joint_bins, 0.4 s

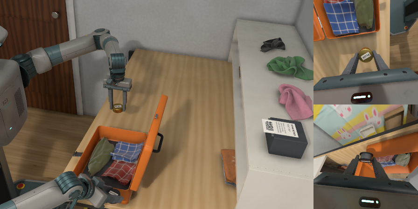R joints 88 72 -88 115 -84 47 -9, 617 -292 125, 43 53 -73, -77 64 2, 51. L joints 100 44 -88 114 100 -95 -25, 540 210 162, 0 0 -100, -99 11 0, 54. Torso joints 590. Base. Camera 774 -1033 1068, -3 82 -57, 99 8 6

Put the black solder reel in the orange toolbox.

140 122 124 161 65 155 240 90 128 128 128 128 128 128 128 97 128 128 128 128
